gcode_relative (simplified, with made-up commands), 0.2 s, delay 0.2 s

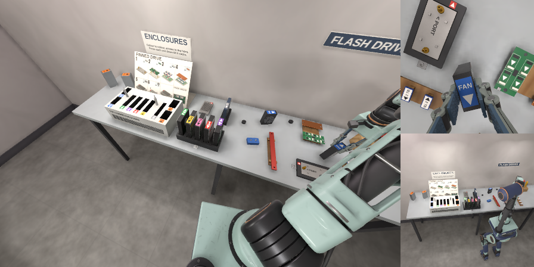R 482 -436 107, -1 0 -100, 87 50 -1, 29. Base. Head 11 53. Camera -6 149 690, 60 12 -79, 19 -98 0

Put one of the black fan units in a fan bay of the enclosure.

G91 G1 X1.4 Y16.0 Z25.7 A-0.1 B-0.1 C7.9 S1.4
